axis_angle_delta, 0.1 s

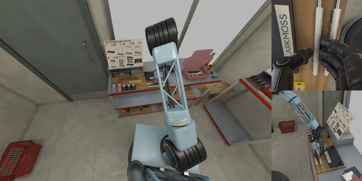R 721 78 47, 1 0 -100, -96 -29 -1, 15, tips 0 -20 175, 30 18 178, 0 18 178, -30 18 178. Base. Camera 11 213 845, 57 8 -82, 14 -99 0

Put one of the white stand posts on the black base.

position: 0.0 0.0 -0.5; rotation: 0.34 -0.89 0.29 0.1; gripper: 1.6; thumb: 0.0 -0.1 0.0; ring: 0.0 0.1 0.0
base: 0.0 0.0 0.0
